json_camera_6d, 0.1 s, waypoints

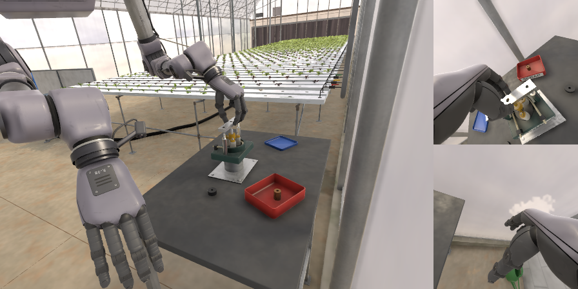R -124 154 364, 8 91 41, 56 30 -77, 96, tips 15 -12 123, 26 105 124, 5 106 125, -16 106 122, -40 102 103. L 45 -77 731, 10 91 41, -86 -13 49, 19, tips 15 -30 124, 22 -64 125, 5 -63 125, -12 -42 56, -28 -39 51. Camera 412, -8 -91 -41
{"right": {"position": [-0.124, 0.154, 0.364], "rotation": [0.826, -0.293, 0.481, 0.557, 0.299, -0.775], "gripper": 0.096, "thumb": [0.015, -0.012, 0.123], "index": [0.026, 0.105, 0.124], "middle": [0.005, 0.106, 0.125], "ring": [-0.016, 0.106, 0.122], "little": [-0.040, 0.102, 0.103]}, "left": {"position": [0.045, -0.077, 0.731], "rotation": [-0.499, 0.398, -0.770, -0.861, -0.127, 0.492], "gripper": 0.019, "thumb": [0.015, -0.030, 0.124], "index": [0.022, -0.064, 0.125], "middle": [0.005, -0.063, 0.125], "ring": [-0.012, -0.042, 0.056], "little": [-0.028, -0.039, 0.051]}}

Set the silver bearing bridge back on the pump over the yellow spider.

{"right": {"position": [-0.124, 0.154, 0.364], "rotation": [0.832, -0.290, 0.473, 0.549, 0.302, -0.780], "gripper": 0.096, "thumb": [0.015, -0.012, 0.123], "index": [0.026, 0.105, 0.124], "middle": [0.005, 0.106, 0.125], "ring": [-0.016, 0.106, 0.122], "little": [-0.040, 0.102, 0.103]}, "left": {"position": [0.045, -0.072, 0.734], "rotation": [-0.478, 0.401, -0.782, -0.874, -0.130, 0.468], "gripper": 0.004, "thumb": [0.016, -0.044, 0.120], "index": [0.022, -0.057, 0.123], "middle": [0.005, -0.056, 0.122], "ring": [-0.012, -0.042, 0.056], "little": [-0.027, -0.039, 0.052]}}
